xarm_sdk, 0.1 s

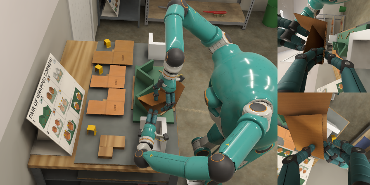R 431 78 274, 16 6 -98, -41 91 -1, 47, tips 0 -32 146, 12 32 147, -12 32 146. L 459 88 221, -35 -94 0, 0 0 -100, 0, tips 0 7 145, 12 -6 146, -12 -7 146. Base. Camera 687 930 1228, -13 -69 -71, -99 15 4
right.set_servo_cartesian([430.9, 77.7, 274.0, -179.5, 10.1, -155.9])
right.set_gripper_position(315)
right.move_thumb(0.0, -31.9, 145.9)
right.move_index(11.5, 32.3, 146.8)
right.move_middle(-11.5, 31.6, 146.3)
left.set_servo_cartesian([459.3, 87.7, 220.7, -90.0, 0.2, 159.7])
left.set_gripper_position(0)
left.move_thumb(0.0, 7.0, 144.6)
left.move_index(11.5, -5.7, 145.6)
left.move_middle(-11.5, -7.1, 146.2)
base.move(0.0, 0.0, 0.0)

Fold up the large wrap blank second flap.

right.set_servo_cartesian([429.3, 79.7, 269.3, -179.8, 10.1, -155.9])
right.set_gripper_position(306)
right.move_thumb(0.0, -30.8, 145.6)
right.move_index(11.5, 31.8, 147.2)
right.move_middle(-11.5, 32.0, 146.4)
left.set_servo_cartesian([459.1, 87.2, 221.1, -90.0, 0.2, 159.7])
left.move_thumb(0.0, -23.0, 124.8)
left.move_index(11.5, 16.5, 133.0)
left.move_middle(-11.5, 18.2, 132.0)
base.move(-0.2, 0.1, 0.0)
